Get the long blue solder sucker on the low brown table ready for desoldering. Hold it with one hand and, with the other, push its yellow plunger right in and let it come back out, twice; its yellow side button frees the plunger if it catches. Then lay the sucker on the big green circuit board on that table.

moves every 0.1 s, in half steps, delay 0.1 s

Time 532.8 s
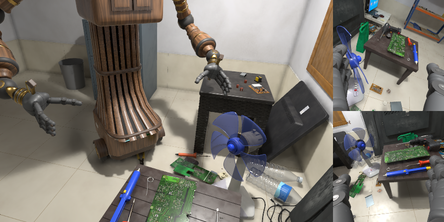C531 R413603414593529477473511405126t500425645i523574647m500574647r477574647e327531485 L555603485485529405403476508126t500576645i523426647m500426647r477426647e530553612

hold
Li500498499r500498499
Li500490495r500490495
Li500486493r500486493
Li500481489r500481489
Li500485491r500485491
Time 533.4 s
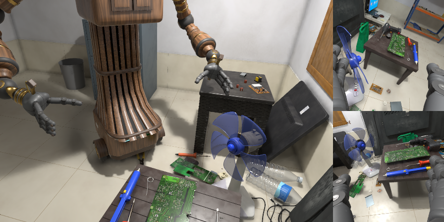C531 R413603414593529477473511404126t500425645i523574647m500574647r477574647e327531485 L555603485485529405403476508126t500576645i523415641m500426647r477415641e530553612

Li500488492r500488492
Li500491493r500491493
hold
hold
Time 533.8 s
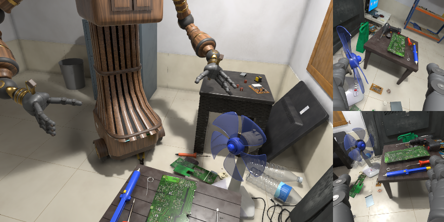C531 R413603414593529477473511404126t500425645i523574647m500574647r477574647e327531485 L555603485485529405403476508126t500576645i523400631m500426647r477400631e530553612

Ri500503499r500503499
Ri500511495r500511495
Ri500520489r500520489
Ri500519489r500519489
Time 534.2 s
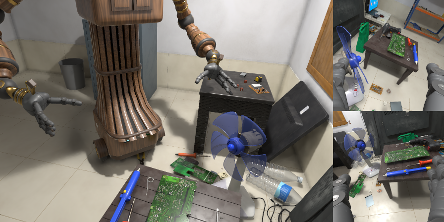C531 R413603414593529477473511404126t500425645i523580644m500574647r477580644e327531485 L555603485485529405403476508126t500576645i523398629m500426647r477398629e530553612

Ri500516489r500516489
Ri500511491r500511491
Ri500507494r500507494
hold
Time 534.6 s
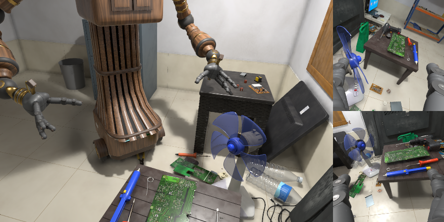C531 R413603414593529477473511404126t500424645i523600631m500574647r477600631e327531485 L555603485485529405403476508126t500576645i523398629m500426647r477398629e530553612

Rt500501500m500499500 Lt500499500m500501500
R502498498502506502500t500509500m500491500 L500494494500502498500t500491500m500509500
R506494494506516502500t500512500m500488500 L503486484502504492500t500488500m500512500
R508494492510524504500t500511500m500489500 L505476476503508488500t500489500m500511500
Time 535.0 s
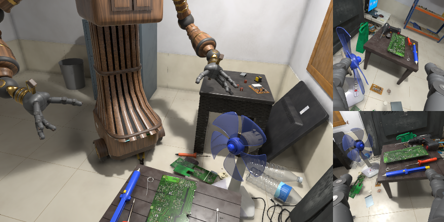C531 R414603414592530474469512406120t500430646i523602629m500568647r477602629e326531485 L555602484485530406403477509120t500570646i523398629m500432647r477398629e531553611

R510496494514528509500t500509499m500490499 L505470468503510484500t500492499m500511499
R510500498516530509500t500507499m500489499 L506464462503510482500t500493500m500511500
R510502502518532509500t500506500m500489500 L506462460503512482500t500494500m500511500
R512502503518532511500t500507500m500488500 L506462460505512480500t500493499m500512500
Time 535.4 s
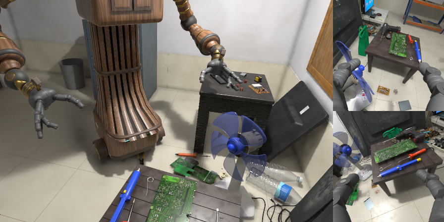C531 R416602412582539458448520417095t500441645i523602629m500553646r477602629e324526486 L557595476482534408402489516096t500560645i523398629m500446647r477398629e535554608

R512502503515530513500t500507500m500487500 L506462462505512480500t500493499m500512500
R514502503513530513500t500508500m500495500 L504460464503512482500t500492500m500512500
R520502497515530513500t500509500m500495500 L508462462503512482500t500492500m500512500
R529502489515530513500t500509500 L510464460505510480500t500491500m500512500
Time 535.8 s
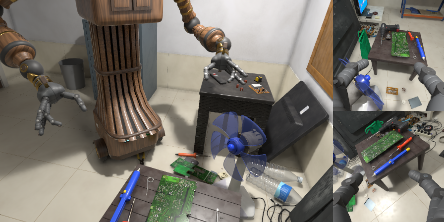C531 R418603413566552446428523434077t500448645i523602629m500542647r477602629e323527491 L557587468478539411403503525074t500552645i523398629m500461647r477398629e539556600

R537502484517530515500t500509500 L508464460505510480500t500491500m500512500
R545502476517528515500t500501500m500494500 L506462462503512482500t500491500m500512500
R554502466519528513500t500511499i500497503m500477496r500497503 L506460462503512482500t500491500m500512500
R564504455522528511500t500503500i500501500m500501500r500501500 L506462458505512480500t500489500m500512500
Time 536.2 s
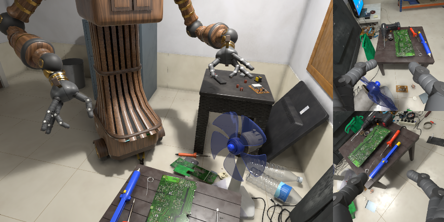C531 R427604408548565441414522455064t500455645i523602629m500537646r477602629e335545499 L560579459477545414407516533050t500542645i523398629m500475647r477398629e542560591

R571510443524528509500t500501500m500505501 L504464456505512480500t500488500m500512500
R573514443526526509500t500500499m500511501 L504464458503512480500t500488500m500506500
R570514449526526509500t500501500m500505500 L504462458503512482500t500488500m500505500
R564516457524528509500t500501500 L506462458505512482500t500487500
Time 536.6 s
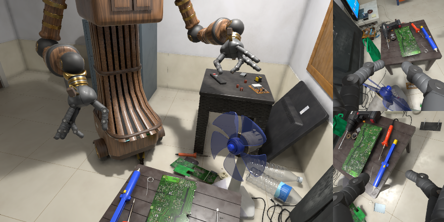C531 R443607396531578446405523478061t500459645i523601630m500537647r477601630e369568498 L561571450477551417414529542026t500530645i523398629m500486647r477398629e543564577

R558518463522528511500 L506462458505512480500t500487500
R553514470521526513500 L506462462503512480500t500493499m500502499
R547510478519526515500 L506462462503512482500t500492497i500502502m500514494r500502502
R547506484517528515500i500502498 L506464464505510482500t500495500i500499500m500501500r500499500
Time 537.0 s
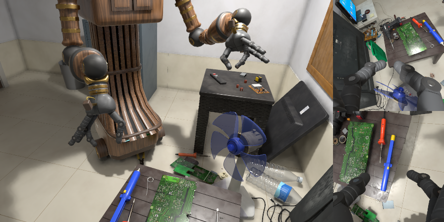C531 R455611388513589455401516502062t500459645i523601631m500539646r477601630e401574488 L562563441477557421424539551011t500518645i523398629m500489646r477398629e544566560

R551500488517528517500r500502498 L504468466505510482500t500494498i500501501m500507497r500501501
R548492494515524517500 L503474470503508486500t500486494i500503503m500516491r500503503
R540486498511518513500 L503480478500506490500t500499500i500499499m500499501r500499499
R526490501506510508500 L500486490500504494500t500501502i500498498m500491504r500498498
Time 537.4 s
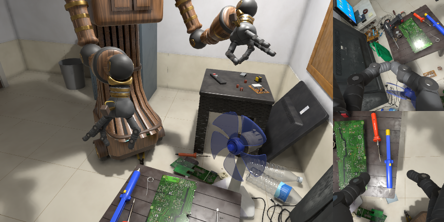C531 R465610387495594466403502522062t500459645i523601631m500539646r477601631e423570480 L563557433479562424432547557000t500511643i523400631m500498643r477400631e543565545

hold
L500498500
R498498500
hold
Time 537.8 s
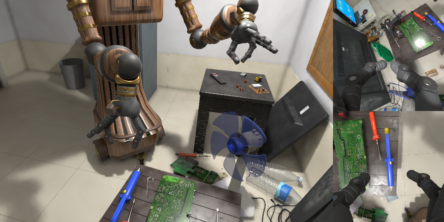C531 R468610387491594468403500525062t500459645i523601631m500539646r477601631e428568478 L563555433479562425434548558005t500513645i523398629m500490647r477398629e543564542

R500502500 L500504500
R500512500e500512498 L500512500e500512500
R500524500e500526498 L500522500e500526498
R500534500e500536498 L500532500e500536498
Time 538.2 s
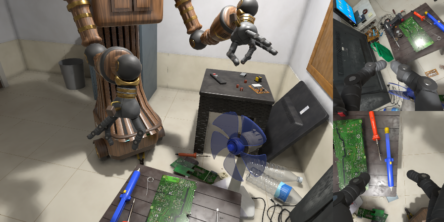C531 R468612387491594468403500525062t500459645i523601631m500539646r477601631e428569478 L563558433479562425434548558006t500513645i523397629m500489647r477397629e543565542

R500540500e500540498 L500542500e498540502
R500550500e498540500 L500552502e496544504
R500546500e498540500 L500546502e498542502
R500542500e500540500 L500540500e498540500
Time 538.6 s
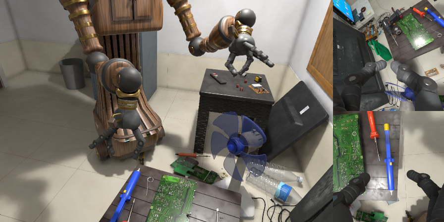C531 R468622387491594468403500525062t500459645i523601631m500539646r477601631e428578478 L563568433479563425434547558006t500513645i523397629m500489647r477397629e542574543

R500536502e500540498 L500536500e500540498
R500536502e500540498 L498536500e500540498
R500540500e500540498 L500538500e500540498
R500540500e500540498 L500540500e500540500
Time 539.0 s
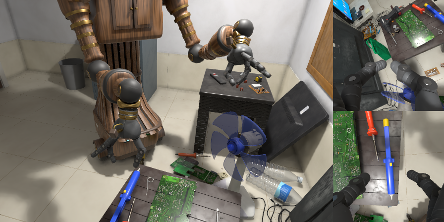C531 R468631387491594468403500525062t500459645i523601631m500539646r477601631e428587478 L563577433479562425434548558006t500513645i523397629m500489647r477397629e542583543

R500540500e500540498 L500540500e500540500
R500538500e500540498 L500538500e500540500
R500538500e500540498 L500538500e500540498
R500538500e500540498 L500538500e500540500
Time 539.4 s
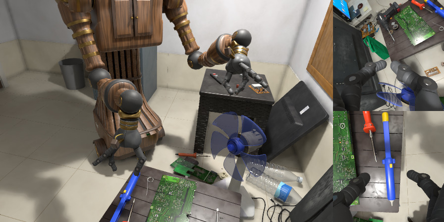C531 R468640387491594468403500525062t500459645i523601631m500539646r477601631e428596478 L563586433479562425434548558006t500513645i523397629m500489647r477397629e542592543

R500540502e500540500 L500538502e500540500
R500538502e500540500 L500538502e500540500
R500538500e500540498 L500538500e500540498
R500534500e500540498 L500536500e500540496
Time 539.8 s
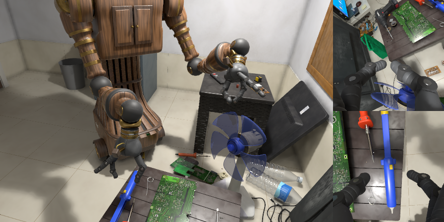C531 R468649387491594468403500525062t500459645i523601631m500539646r477601631e428605478 L563595433479562425434548558006t500513645i523397629m500489647r477397629e543601543

R498526500e500540498 L500528500e504538494
R500516500e500526498 L500514500e504524496
hold
hold
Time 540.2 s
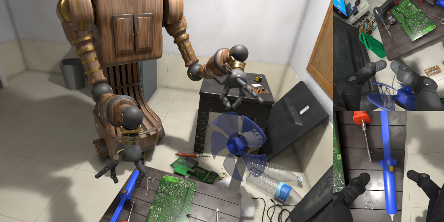C531 R468654387491594468403500525062t500459645i523601631m500539646r477601631e428613478 L563600433479562425434548558006t500513645i523397629m500489647r477397629e543609542

hold
hold
hold
R498512502t500505500i500502498m500495500r500502498
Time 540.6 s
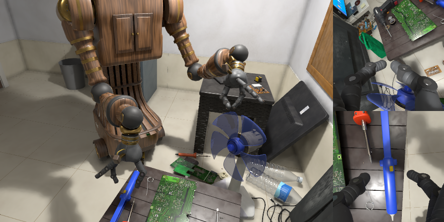C531 R468654387491594468403500525062t500459645i523601631m500539646r477601631e428613478 L563600433479562425434548558006t500513645i523397629m500489647r477397629e543608542

R498522502
R498526502502500500500t500505500m500495500
R500526502t500505500i500502498m500495500r500502498
R500524500t500505500m500495500
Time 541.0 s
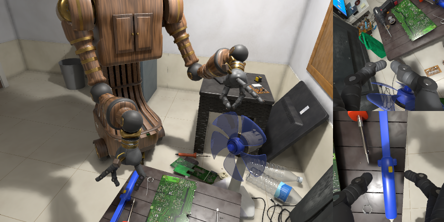C531 R467659387491594468403499525053t500464645i523600631m500534646r477600631e428613478 L563600433479562425434548558006t500513645i523397629m500489647r477397629e543608542

R498522500t500505500m500495500
R498520500t500505500m500495500
R500518500t500505500m500495500
R500518500t500505500m500495500
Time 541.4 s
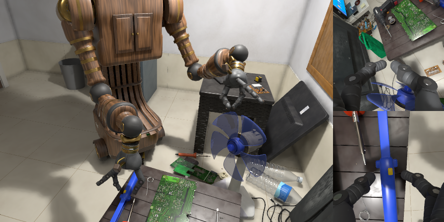C531 R467664387491594468403499525041t500469645i523600632m500528647r477600632e427613478 L563600433479562425434548558006t500513645i523397629m500489647r477397629e543608542

R500516500t500505500m500495500
R500510500t500506500m500495500
Rt500506500m500495500
Rt500506500m500495500
